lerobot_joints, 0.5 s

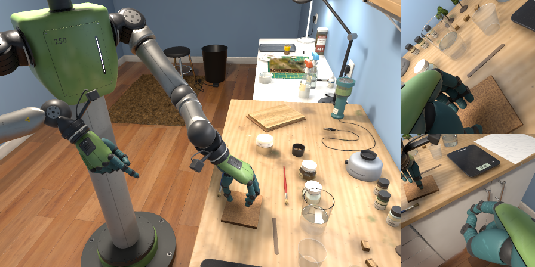R joints 58 51 -75 129 37 -64 108, 460 -61 144, -1 60 -80, 97 -20 -16, 0, tips 33 78 94, 29 110 121, 5 41 64, -10 38 59, -22 37 54. L joints 47 8 -37 65 0 -82 62, 706 146 43, 2 -2 -100, -85 -53 -1, 34, tips 15 -23 124, 21 -73 125, 4 -70 126, -12 -70 122, -28 -72 109. Camera 1093 -277 635, -66 52 -54, 64 77 -5
{"right_j1.pos": 57.8, "right_j2.pos": 50.5, "right_j3.pos": -75.1, "right_j4.pos": 129.1, "right_j5.pos": 36.9, "right_j6.pos": -63.8, "right_j7.pos": 107.9, "right_grip.pos": 0, "right_thumb_x.pos": 33.0, "right_thumb_y.pos": 77.7, "right_thumb_z.pos": 94.1, "right_index_x.pos": 28.5, "right_index_y.pos": 110.3, "right_index_z.pos": 120.9, "right_middle_x.pos": 5.2, "right_middle_y.pos": 40.5, "right_middle_z.pos": 64.0, "right_ring_x.pos": -9.9, "right_ring_y.pos": 37.9, "right_ring_z.pos": 58.8, "right_little_x.pos": -22.2, "right_little_y.pos": 37.4, "right_little_z.pos": 54.2, "left_j1.pos": 47.3, "left_j2.pos": 7.8, "left_j3.pos": -37.5, "left_j4.pos": 65.2, "left_j5.pos": -0.5, "left_j6.pos": -81.9, "left_j7.pos": 61.8, "left_grip.pos": 36, "left_thumb_x.pos": 15.0, "left_thumb_y.pos": -22.6, "left_thumb_z.pos": 124.4, "left_index_x.pos": 21.2, "left_index_y.pos": -73.0, "left_index_z.pos": 125.3, "left_middle_x.pos": 3.8, "left_middle_y.pos": -70.5, "left_middle_z.pos": 125.9, "left_ring_x.pos": -12.5, "left_ring_y.pos": -69.6, "left_ring_z.pos": 121.7, "left_little_x.pos": -27.8, "left_little_y.pos": -71.8, "left_little_z.pos": 109.3}

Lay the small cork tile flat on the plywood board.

{"right_j1.pos": 57.8, "right_j2.pos": 50.5, "right_j3.pos": -75.1, "right_j4.pos": 129.1, "right_j5.pos": 36.9, "right_j6.pos": -63.7, "right_j7.pos": 107.9, "right_grip.pos": 0, "right_thumb_x.pos": 33.1, "right_thumb_y.pos": 77.6, "right_thumb_z.pos": 94.1, "right_index_x.pos": 28.5, "right_index_y.pos": 110.4, "right_index_z.pos": 120.8, "right_middle_x.pos": 5.2, "right_middle_y.pos": 40.1, "right_middle_z.pos": 64.7, "right_ring_x.pos": -9.9, "right_ring_y.pos": 38.0, "right_ring_z.pos": 58.8, "right_little_x.pos": -22.0, "right_little_y.pos": 37.5, "right_little_z.pos": 54.0, "left_j1.pos": 46.9, "left_j2.pos": 8.7, "left_j3.pos": -36.2, "left_j4.pos": 65.3, "left_j5.pos": 0.9, "left_j6.pos": -78.8, "left_j7.pos": 61.4, "left_grip.pos": 100, "left_thumb_x.pos": 14.9, "left_thumb_y.pos": 11.9, "left_thumb_z.pos": 123.1, "left_index_x.pos": 21.3, "left_index_y.pos": -106.4, "left_index_z.pos": 123.5, "left_middle_x.pos": 3.7, "left_middle_y.pos": -106.6, "left_middle_z.pos": 124.9, "left_ring_x.pos": -12.5, "left_ring_y.pos": -106.1, "left_ring_z.pos": 120.9, "left_little_x.pos": -28.0, "left_little_y.pos": -105.3, "left_little_z.pos": 101.5}
